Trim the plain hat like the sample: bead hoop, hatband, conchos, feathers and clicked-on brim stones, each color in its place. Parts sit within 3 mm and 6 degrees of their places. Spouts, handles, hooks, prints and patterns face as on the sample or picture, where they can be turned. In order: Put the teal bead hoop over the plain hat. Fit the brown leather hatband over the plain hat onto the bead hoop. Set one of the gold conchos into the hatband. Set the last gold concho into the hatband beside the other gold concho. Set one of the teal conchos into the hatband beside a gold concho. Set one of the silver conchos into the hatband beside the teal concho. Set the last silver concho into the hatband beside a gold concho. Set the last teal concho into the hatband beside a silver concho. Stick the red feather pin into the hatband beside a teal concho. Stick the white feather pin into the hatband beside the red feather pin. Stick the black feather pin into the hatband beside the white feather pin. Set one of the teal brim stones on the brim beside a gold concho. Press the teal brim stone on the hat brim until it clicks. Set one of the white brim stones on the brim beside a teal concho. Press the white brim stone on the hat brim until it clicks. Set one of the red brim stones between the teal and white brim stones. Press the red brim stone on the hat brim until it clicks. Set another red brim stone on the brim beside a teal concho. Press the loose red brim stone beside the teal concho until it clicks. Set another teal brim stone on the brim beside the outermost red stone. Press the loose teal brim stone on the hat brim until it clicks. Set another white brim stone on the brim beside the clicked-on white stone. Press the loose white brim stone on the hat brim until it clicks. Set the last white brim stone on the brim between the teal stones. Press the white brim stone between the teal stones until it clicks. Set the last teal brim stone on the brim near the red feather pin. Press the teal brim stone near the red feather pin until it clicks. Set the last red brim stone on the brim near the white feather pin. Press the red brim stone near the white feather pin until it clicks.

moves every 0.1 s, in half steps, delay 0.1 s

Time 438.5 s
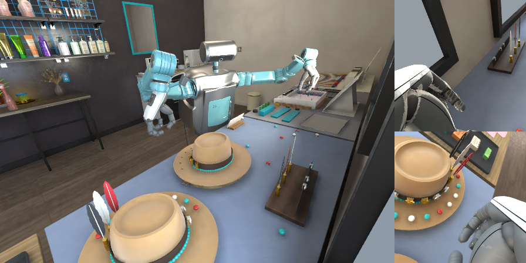C527 R469569386529594518421535450007t518531607i518563608m507543574e446545450 L646568497459591489473500596020t515477624i515429625m507456574e650564586

R476492479500528503500e534480491
R485494486500518503500
R493496492
R497500498500502500500
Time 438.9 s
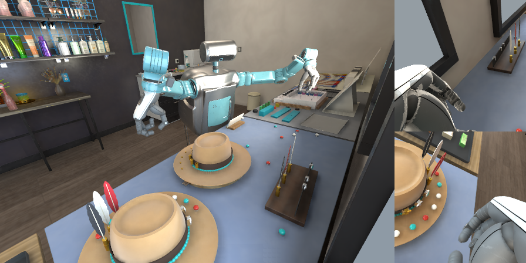C527 R464566381532594513411534469007t518531607i518563608m507543574e454540448 L646568497459591489473500596020t515477624i515429625m507456574e650564586

R500502500
hold
B500500501
B500500506
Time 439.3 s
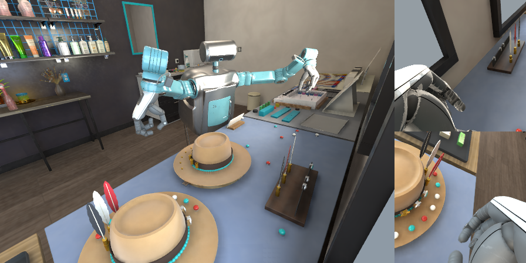C527 R463566381532594513411534470007t518531607i518563608m507543574e454540448 L646568497459591489473500596020t515477624i515429625m507456574e650564586

B500500517
B500500529
B499500540
B499500550
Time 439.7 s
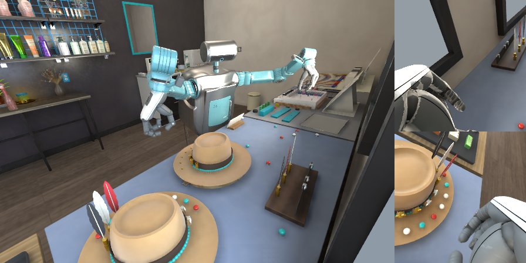C527 R473566379531594515413534465007t518531607i518563608m507543574e460540445 L649568504460591487468500595020t515477624i515429625m507456574e649564593

B499500559
B499500565
B499500570
B499500573
